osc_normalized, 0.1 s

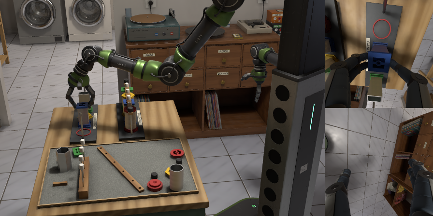R 384 -303 820, 50 -13 -86, 83 -22 51, 126, tips 0 -75 146, 12 74 147, -12 74 147. L 554 608 940, -2 -3 -100, 51 86 -3, 43, tips 0 30 145, 12 -30 146, -12 -30 146. Base. Camera -963 1337 1717, 71 -55 -44, -62 -79 -1

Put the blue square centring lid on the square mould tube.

[0.000, 0.000, 0.000, 0.000, 0.000, 0.000, -1.00, 0.000, 0.000, 0.000, 0.000, 0.000, 0.000, 0.000, 0.000, 0.000, 0.003, 0.001, 0.006, 0.000, 0.000, 0.000, 0.24, 0.000, 0.011, 0.001, 0.000, -0.008, 0.000, 0.000, -0.007, 0.000, 0.000, 0.000, 0.000]
